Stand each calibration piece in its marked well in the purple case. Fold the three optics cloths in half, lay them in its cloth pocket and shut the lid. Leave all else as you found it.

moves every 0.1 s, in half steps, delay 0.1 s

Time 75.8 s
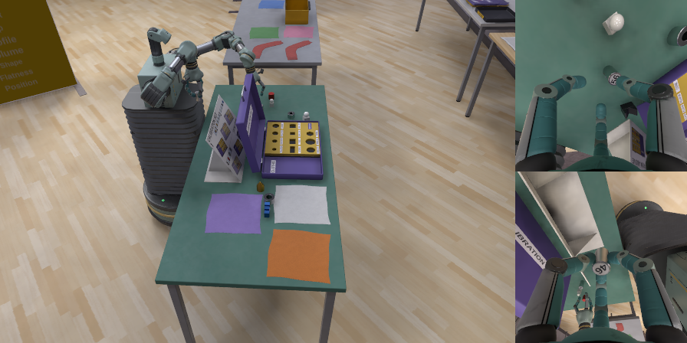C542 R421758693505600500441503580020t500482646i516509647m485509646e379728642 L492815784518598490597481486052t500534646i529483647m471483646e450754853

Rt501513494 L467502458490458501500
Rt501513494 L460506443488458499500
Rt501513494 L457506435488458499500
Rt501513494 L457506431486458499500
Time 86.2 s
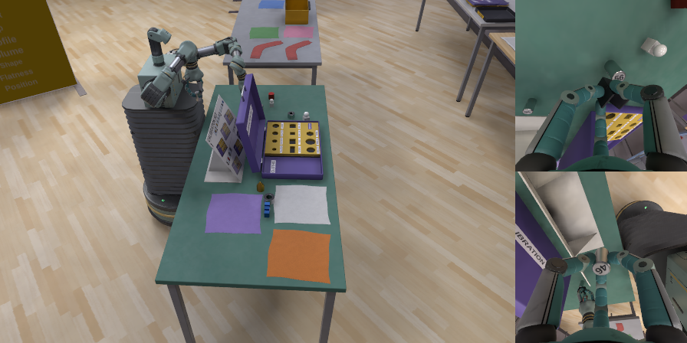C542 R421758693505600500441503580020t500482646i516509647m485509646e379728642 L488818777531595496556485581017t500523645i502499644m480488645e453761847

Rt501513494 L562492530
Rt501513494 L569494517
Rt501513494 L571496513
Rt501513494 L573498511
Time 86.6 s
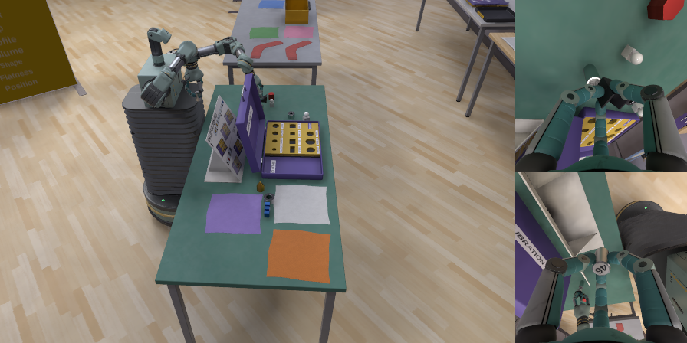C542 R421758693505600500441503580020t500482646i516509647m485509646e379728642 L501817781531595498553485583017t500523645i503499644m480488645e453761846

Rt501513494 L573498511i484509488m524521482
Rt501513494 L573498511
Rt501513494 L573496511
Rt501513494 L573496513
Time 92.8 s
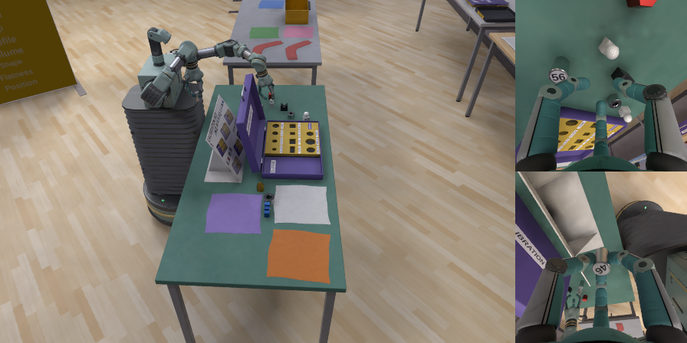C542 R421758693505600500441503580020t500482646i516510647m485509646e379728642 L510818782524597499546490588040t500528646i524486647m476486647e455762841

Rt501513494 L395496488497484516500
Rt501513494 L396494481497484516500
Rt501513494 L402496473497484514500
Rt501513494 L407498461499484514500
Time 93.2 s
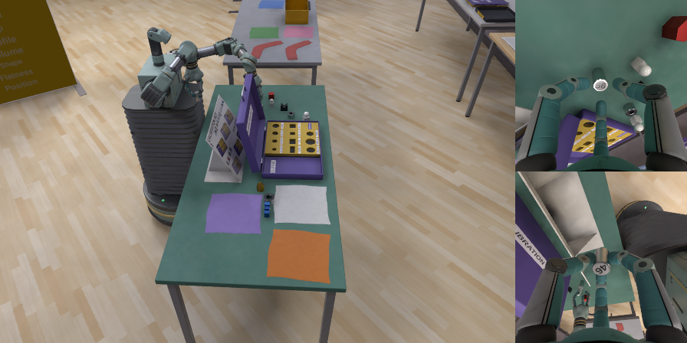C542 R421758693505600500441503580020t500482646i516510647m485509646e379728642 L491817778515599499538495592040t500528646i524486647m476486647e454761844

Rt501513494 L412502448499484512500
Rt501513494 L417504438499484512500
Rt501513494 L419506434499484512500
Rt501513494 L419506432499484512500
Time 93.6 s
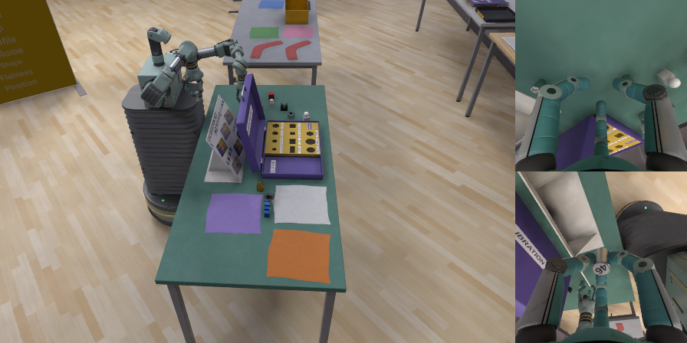C542 R421758693505600500441503580020t500482646i516510647m485509646e379728642 L475818767508600500528498596040t500528646i524486647m476486647e455762836

Rt501513494 L421504434499484512500
Rt501513494 L425506431499486510500
Rt501513494 L439512426499488508500
Rt501513494 L454518421498492506500
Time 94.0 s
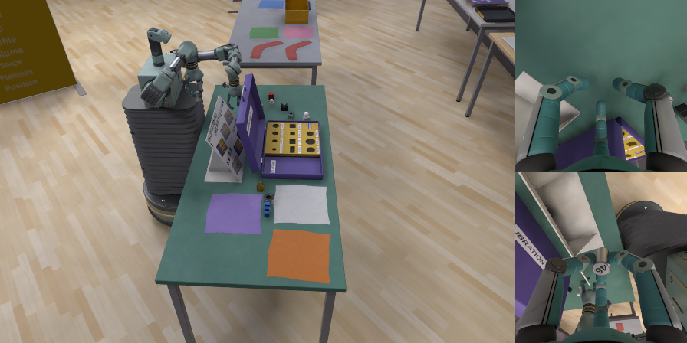C542 R421758693505600500441503580020t500482646i516510647m485509646e379728642 L461820754501600500519500598040t500528646i524486647m476486647e456765824

Rt501513494 L475520426
Rt501513494 L485518437
Rt501513494 L493514452
Rt501513494 L494510468
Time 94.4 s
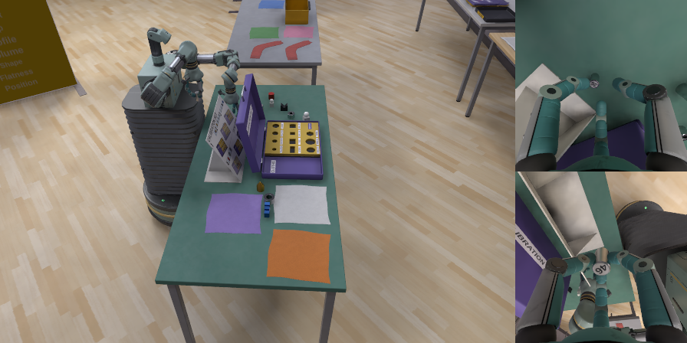C542 R421758693505600500441503580020t500482646i516510647m485509646e379728642 L458824741499600500517500598040t500528646i524486647m476486647e455768812

Rt501513494 L497504484
Rt501513494
Rt501513494
Rt501513494
Rt501513494
Rt501513494 L498504502
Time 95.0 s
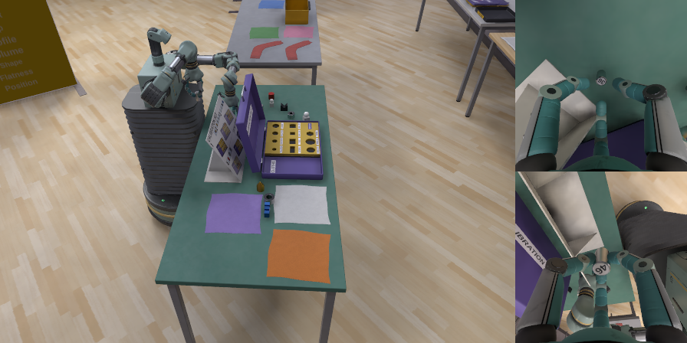C542 R421758693505600500441503580020t500482646i516510647m485509646e379728642 L458825739500600500518500598040t500528646i524486647m476486647e455769810

Rt501513494 L498522502
Rt501513494 L498544504
Rt501513494 L500556504
Rt501513494 L500552502
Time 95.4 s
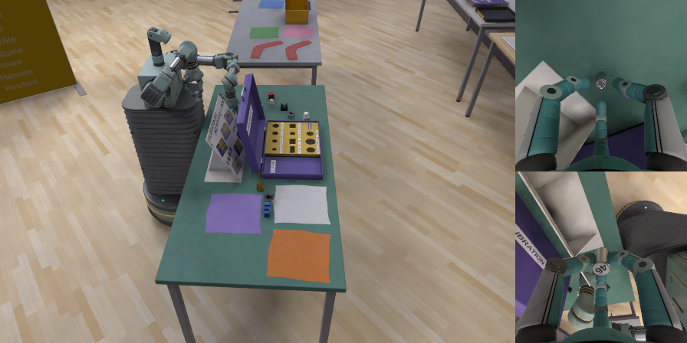C542 R421758693505600500441503580020t500482646i516510647m485509646e379728642 L458830739500600500518500598040t500528646i524486647m476486647e455773810

Rt501513494 L498532502
Rt501513494
Rt501513494
Rt501513494
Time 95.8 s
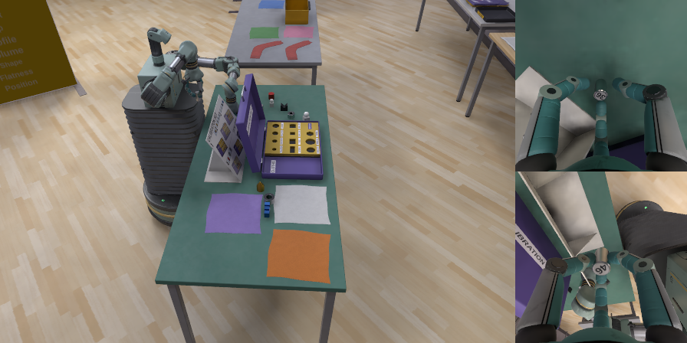C542 R421758693505600500441503580020t500482646i516510647m485509646e379728642 L458836739500600500518500598040t500528646i524486647m476486647e455776810

Rt501513494
Rt501513494 Lt500496500i495503500m505503500
Rt501513494
Rt501513494 Lt500495500i495503500
Rt501513494 Lt500496500i495503500m505503500
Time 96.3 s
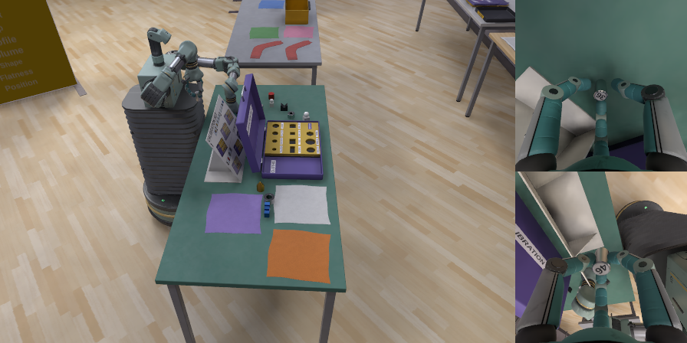C542 R421758693505600500441503580020t500482646i516510647m485509646e379728642 L458836739500600500518500598032t500524646i520488647m480488647e455776810

Rt501513494 Lt500496500i495503500m505503500
Rt501513494 Lt500496500i495503500m505503500
Rt501513494 Lt500496500i495503500m505503500
Rt501513494 Lt500496501i495503500m505503500
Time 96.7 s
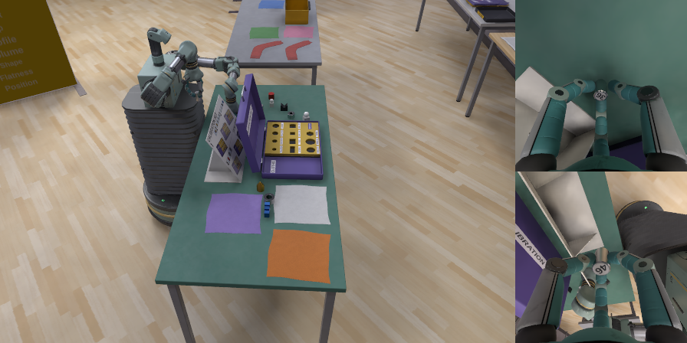C542 R421758693505600500441503580020t500482646i516510647m485509646e379728642 L458836739500600500518500598020t500519646i515491647m485491647e455776810

Rt501513494 Lt500496500i499500499m501500499
Rt501513494 Lt500495500
Rt501513494 Lt500496498i492504496m507504496
Rt501513494 Lt500492496i485509493m514508493
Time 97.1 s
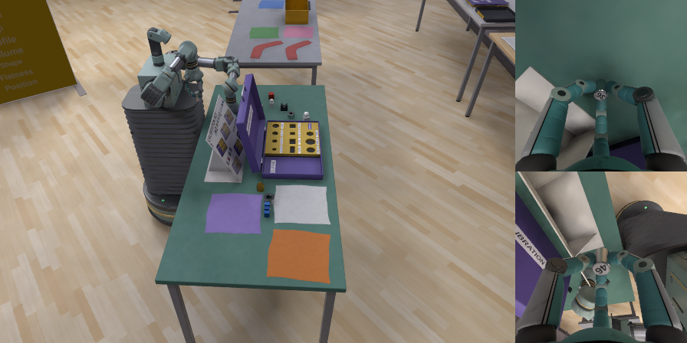C542 R421758693505600500441503580020t500482646i516510647m485509646e379728642 L458836739500600500518500598018t500515647i515491647m485491647e455776810

Rt501513494 Lt500489493i480512489m519512489
Rt501513494 Lt500488493m519510490
Rt501513494
Rt501513494 Li481509490
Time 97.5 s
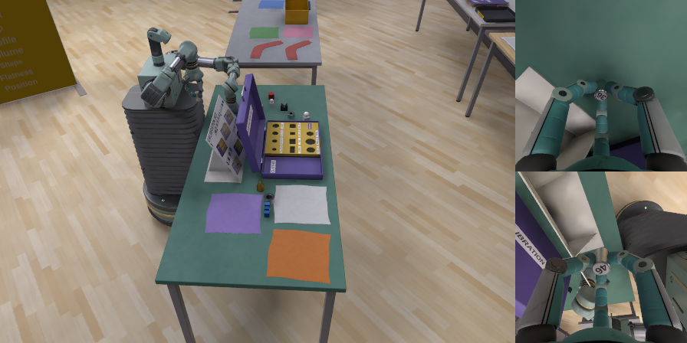C542 R421758693505600500441503580020t500482646i516510647m485509646e379728642 L458836739500600500518500598014t500516646i513493647m487494646e455776810

Rt501513494
Rt501513494
Rt501513494
Rt501513494
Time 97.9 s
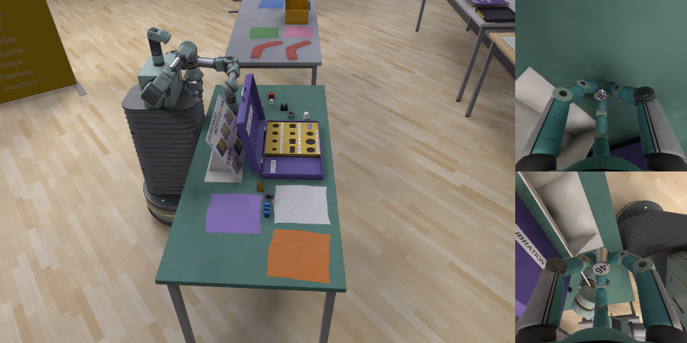C542 R421758693505600500441503580020t500482646i516510647m485509646e379728642 L458836739500600500518500598014t500516646i513493647m487493647e455776810

Rt501513494
Rt501513494
Rt501513494 L498492502
Rt501513494 L498476504
Rt501513494 L499454508
Rt501513494 L497432516502500498500
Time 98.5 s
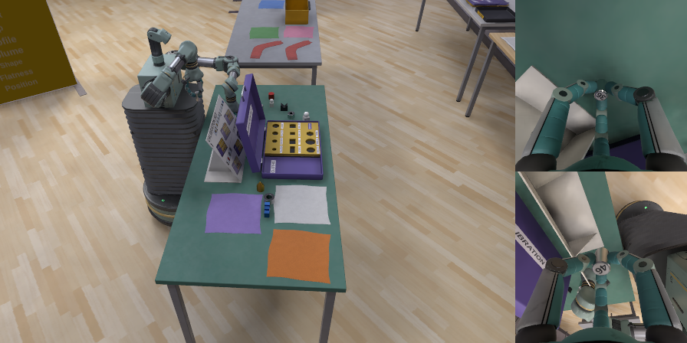C542 R421758693505600500441503580020t500482646i516510647m485509646e379728642 L458833740500600500518500598014t500516646i513493647m487493647e455774810

Rt501513494 L494420527502502498500
Rt501513494 L489422547500506500500i481510489m518508490
Rt501513494 L487430565500508500500
Rt501513494 L484438579500510500500
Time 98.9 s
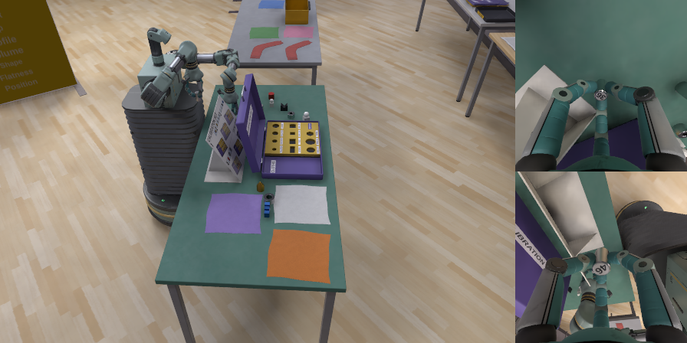C542 R421758693505600500441503580020t500482646i516510647m485509646e379728642 L457819747500600500520500598014t500515646i513493647m487493647e455764817

Rt501513494 L484440581500510500500
Rt501513494 L482442584500510500500
Rt501513494 L482442582500510500500e493472575
Rt501513494 L480442584502510500500
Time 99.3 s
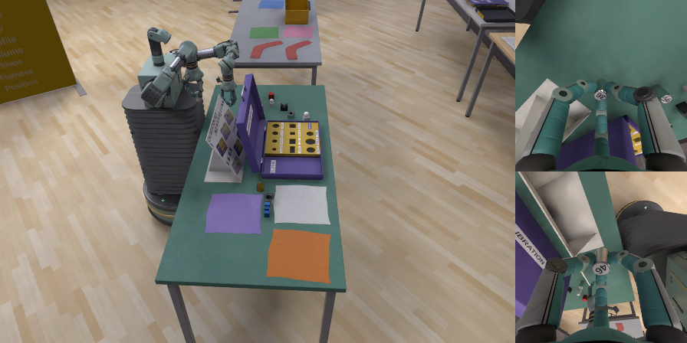C542 R421758693505600500441503580020t500482646i516510647m485509646e379728642 L454808762501600500527500596014t500515646i513493647m487493647e455757832

Rt501513494 L482442582502510502500
Rt501513494 L480440582500510502500
Rt501513494 L480440582500510500500
Rt501513494 L476440580500510500500
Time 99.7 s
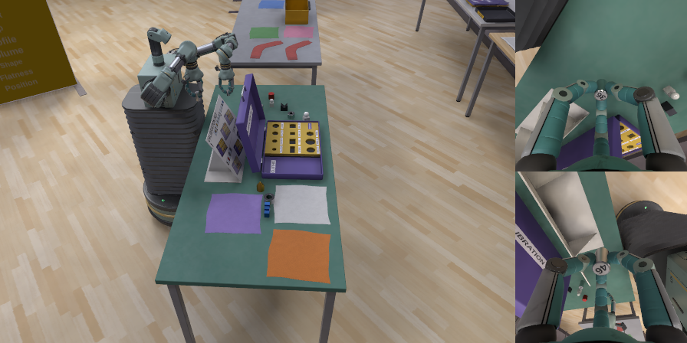C542 R421758693505600500441503580020t500482646i516510647m485509646e379728642 L451798777501600500533500594014t500515646i513493647m487493647e451751846

Rt501513494 L476440580502512500500
Rt501513494 L474440578502512500500
Rt501513494 L474438578500512500500
Rt501513494 L474438578500510502500
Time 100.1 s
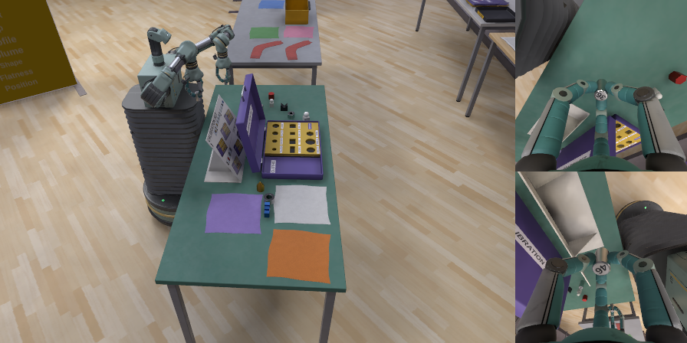C542 R421758693505600500441503580020t500482646i516510647m485509646e379728642 L446787791501600500540500592014t500515646i513493647m487493647e445744860

Rt501513494 L474438578500510502500
Rt501513494 L474438578500512500500
Rt501513494 L473438576500512500500
Rt501513494 L474438578502510500500
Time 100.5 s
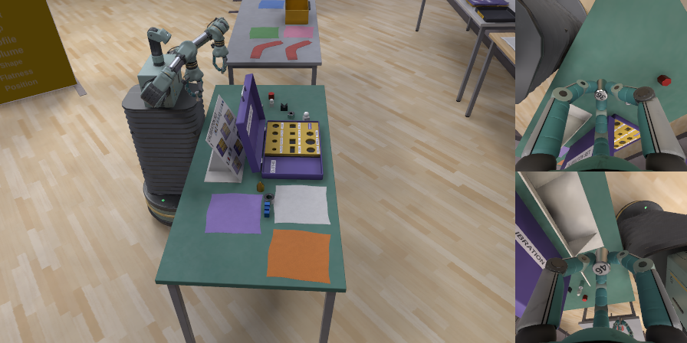C542 R421758693505600500441503580020t500482646i516510647m485509646e379728642 L442776806501600500546500589014t500515646i513493647m487493647e435738873

Rt501513494 L473440576502510500500i480509488m519507490
Rt501513494 L474440578500510500500
Rt501513494 L475442574500512500500
Rt501513494 L477446566500510500500
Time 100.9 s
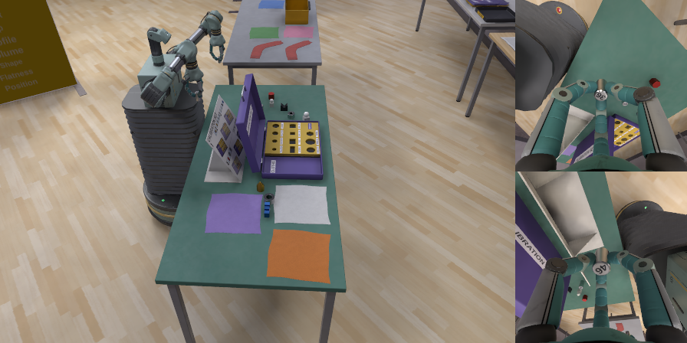C542 R421758693505600500441503580020t500482646i516510647m485509646e379728642 L437765820501600499552500585014t500515646i513493647m487493647e423732884

Rt501513494 L480456554502508500500
Rt501513494 L485466539502506500500
Rt501513494 L490478525
Rt501513494 L495488512
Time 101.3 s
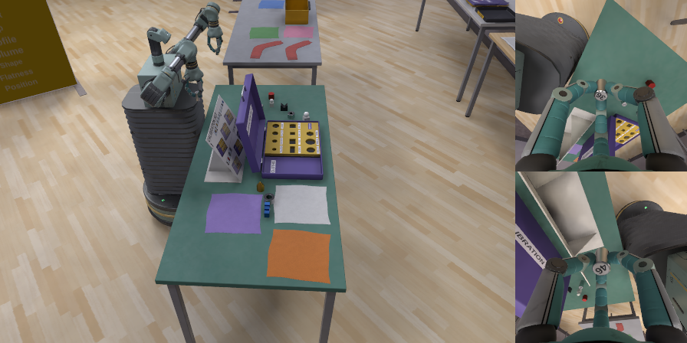C542 R421758693505600500441503580020t500482646i516510647m485509646e379728642 L435759828501600500556500583014t500515646i513493647m487493647e416729889

Rt501513494
Rt501513494
Rt501513494
Rt501513494
Rt501513494
Rt501513494
Rt501513494
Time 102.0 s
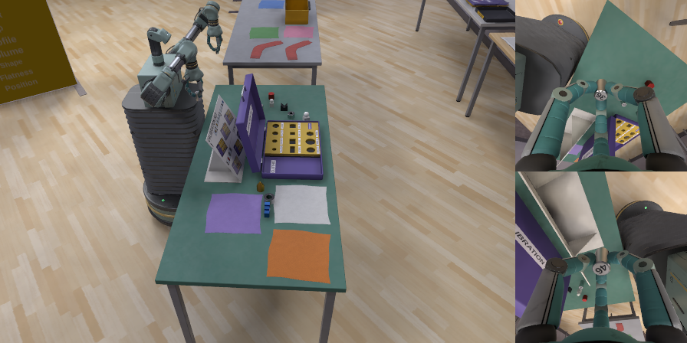C542 R421758693505600500441503580020t500482646i516510647m485509646e379728642 L435758828501600500556499583014t500515646i513493647m487493647e415729889

Rt501513494
Rt501513494
Rt501513494
Rt501513494
Rt501513494
Rt501513494
Rt501513494 B500499500
Rt501513494 B499496500
Rt501513494 B498491500
Rt501513494 B498487500
Rt501513494 B497483500
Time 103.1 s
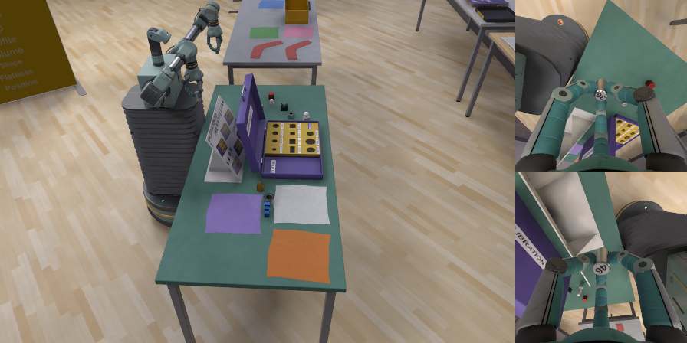C542 R420758692505600500441503580020t500482646i516510647m485509646e378728639 L434759827501600500556500583014t500515646i513493647m487493647e414729886

Rt501513494 B496478500
Rt501513494 B496474500
Rt501513494 L496498496 B495471500
Rt501513494 B494467500
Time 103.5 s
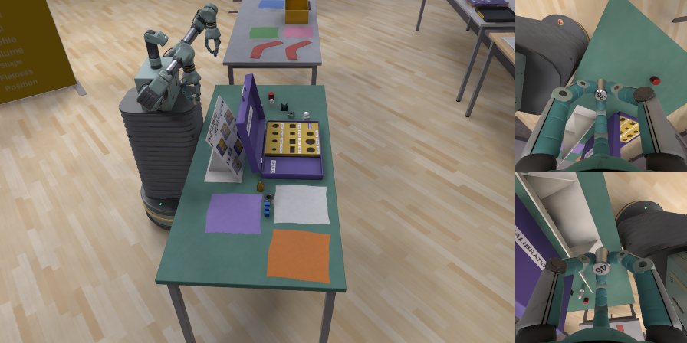C542 R418758682505600500441503580020t500482646i516510647m485509646e375728629 L432758816501600500556499583014t500515646i513493647m487493647e412729875

Rt501513494 B494463500
Rt501513494 Lt500489495i479508488 B494460500
Rt501513494 B492456499
Rt501513494 B492453499
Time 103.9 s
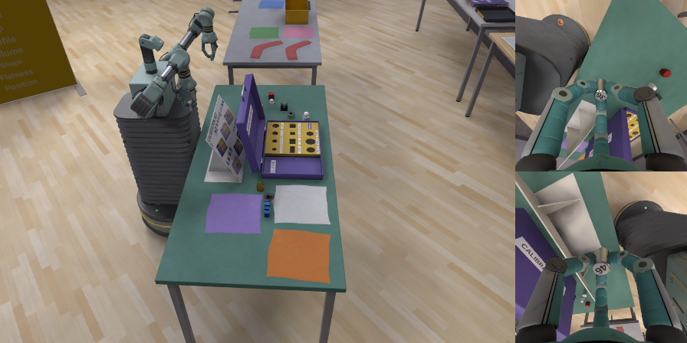C542 R414758666505600500441503580020t500482646i516510647m485509646e371728612 L428759800501600500556500583014t500515646i513493647m487493647e408729858

Rt501513494 B491450500
Rt501513494 B491446500
Rt501513494 B490443500
Rt501513494 B490441500
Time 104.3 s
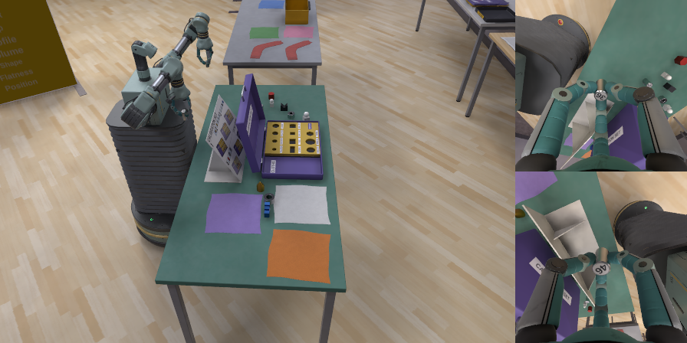C542 R408758644505600500441503580020t500482646i516510647m485509646e366728589 L422759778501600500556500583014t500515646i513492647m487493647e402729836

Rt501513494 B490439500
Rt501513494 B489436500
Rt501513494 B489434500
Rt501513494m514493492 B489432500
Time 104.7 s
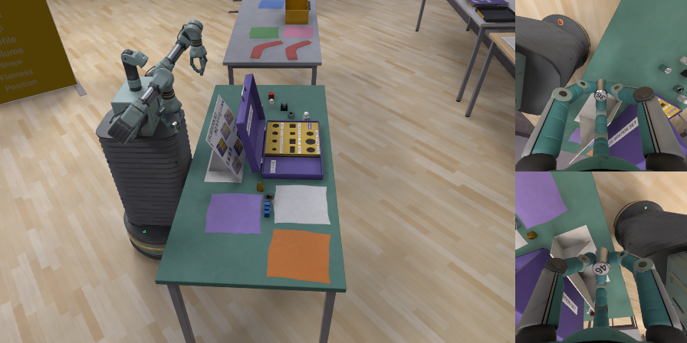C542 R402758617505600500441503580020t500482646i516510647m485509646e359728562 L416759752501600500556500583014t500515646i513492647m487493647e396729809

Rt501513494 B488431499
Rt501513494 B487429499
Rt501513494m514493493 B488428500
Rt501513494 B488427500
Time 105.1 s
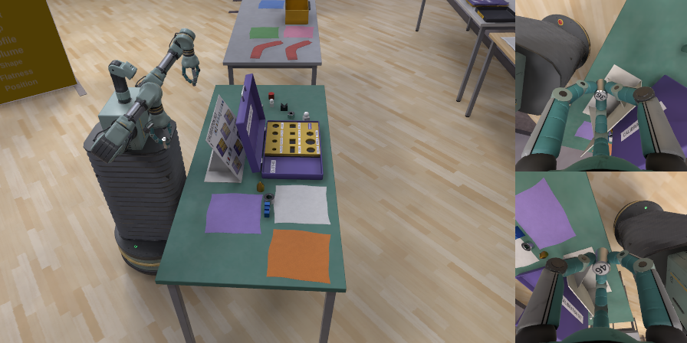C542 R394758587505600500441503581020t500482646i516509647m485509646e352728532 L408759722501600500556499583014t500515646i513492647m487493647e388729778

Rt501513494 B487426500
Rt501513494 B487426500
Rt501513494 B487425500
Rt501513494 B487425499
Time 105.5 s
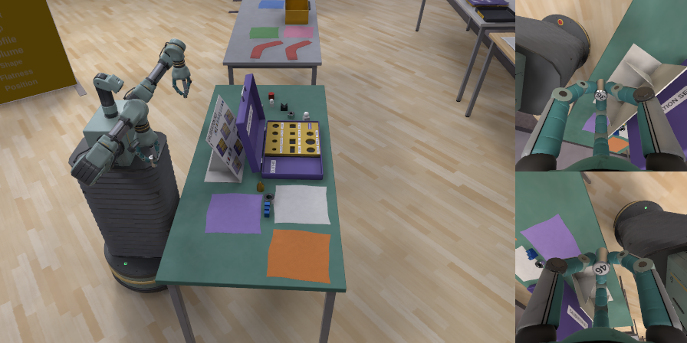C542 R387758555505600500441503581020t500482646i516509647m485509646e344728500 L401759690501600500556499583014t500515646i513492647m487493647e381729747

Rt501513494 B487426499
Rt501513494 B488426500
Rt501513494 B488427500
Rt501513494 B488428500
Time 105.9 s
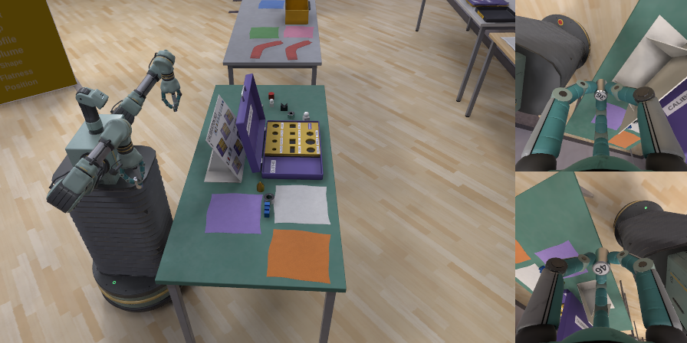C542 R379758524505600500441503581020t500482646i516509647m485509646e336728469 L393759658501600500556499583014t500515646i513492647m487493647e373729715

Rt501513494 B488429500
Rt501513494 B488430500
Rt501513494 B488432499
Rt501513494 B488434499
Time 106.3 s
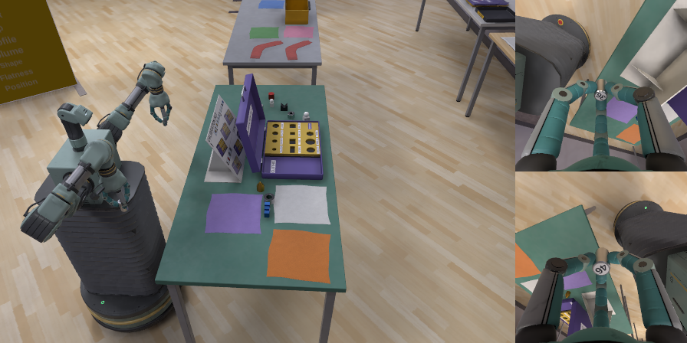C542 R371758493505600500441503581020t500482646i516509647m485509646e328728439 L386759628501600500556499583014t500515646i513492647m487493647e366729685

Rt501513494 B489435500
Rt501513494 B490438500
Rt501513494 B490440500
Rt501513494 B490443500
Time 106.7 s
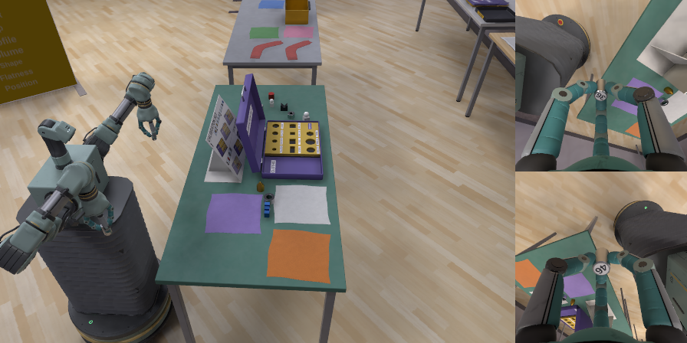C542 R364758466505600500441503581020t500482646i516509647m485509646e322728412 L379758601501600500557499582014t500515646i513492647m487493647e359729659

Rt501513494 B491446500
Rt501513494 B491449500
Rt501513494 B491452500
Rt501513494 B492455500
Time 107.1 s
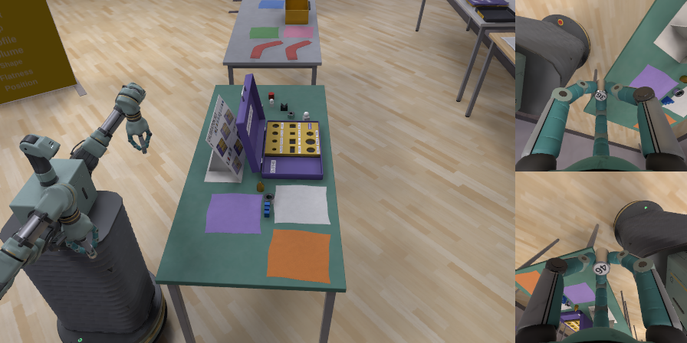C542 R359758443505600500441503581020t500482646i516509647m485509646e316728390 L373759578501600500556499583014t500515646i513492647m487493647e354729637

Rt501513494 B493459499
Rt501513494 B494463500
Rt501513494 B495466500
Rt501513494 B495470500
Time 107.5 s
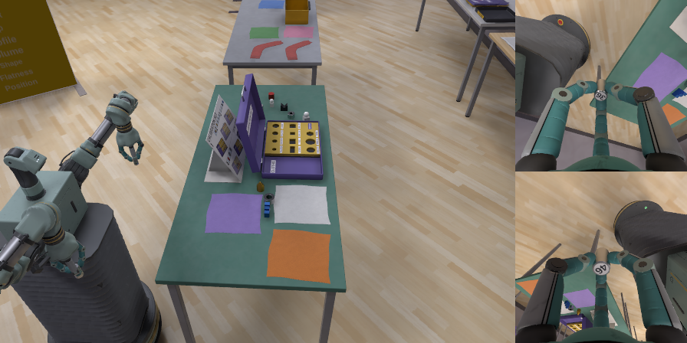C542 R354758426505600500441503581020t500482646i516509647m485509646e312728374 L369758561501600501557499582014t500515646i513492647m487493647e350729620

Rt501513494 B495474500
Rt501513494 B496478500
Rt501513494 B497482500
Rt501513494 B498486500
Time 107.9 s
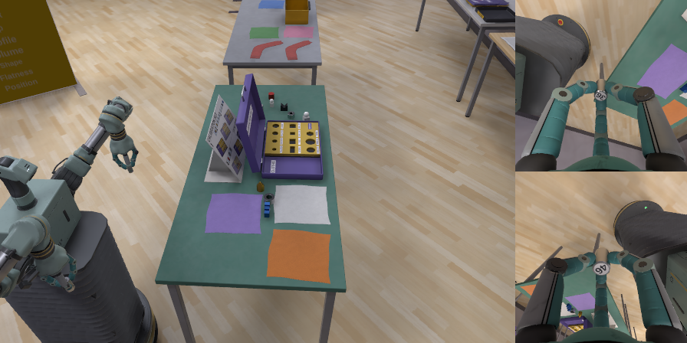C542 R351758416505600500441503581020t500482646i516509647m485509646e309728364 L366758550501600500557499582014t500515646i513492647m487493647e347729611

Rt501513494 B499490500
Rt501513494 B499494500
Rt501513494
Rt501513494 B500496505
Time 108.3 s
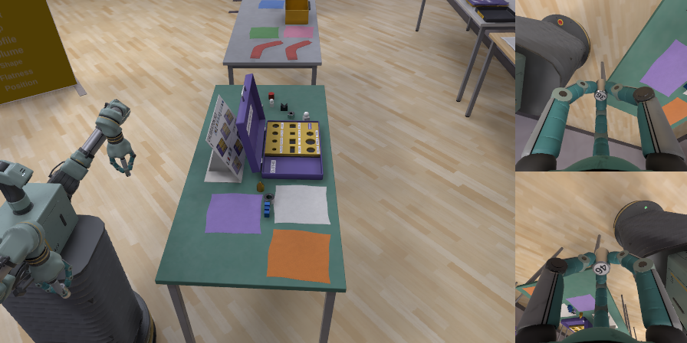C542 R351759412505600500441503581020t500482646i516509647m485509646e309728362 L366759547501600500557499582014t500515646i513492647m487493647e346729608

Rt501513494 B500491512
Rt501513494 B500485519
Rt501513494 B500479525
Rt501513494 B500473532
